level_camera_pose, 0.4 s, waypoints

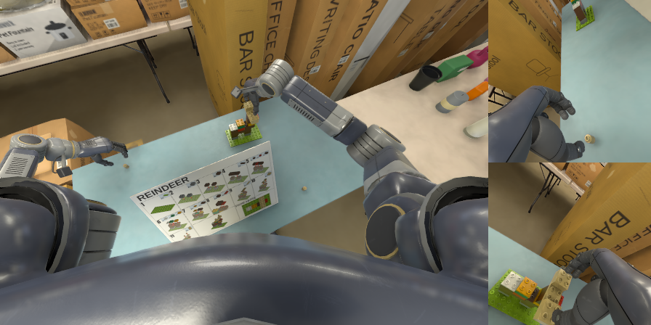R 30 530 480, -1 100 0, -34 0 94, 61, tips 15 8 124, 24 85 126, 6 84 125, -10 40 66, -21 39 59. L -513 644 301, 1 100 0, -74 1 -68, 44, tips 15 -17 124, 23 -76 126, 6 -76 125, -10 -41 66, -22 -39 60. Base. Head 0 66. Camera 1508, 0 91 41, 100 0 0
R507632370499600500466500594061t500500500i500500500m500500500r500500500l500500500 L372661325501600500426501432044t500500500i500500500m500500500r500500500l500500500 B500500500 E500500

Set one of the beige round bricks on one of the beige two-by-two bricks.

L370669325500600500421500439044t500501500
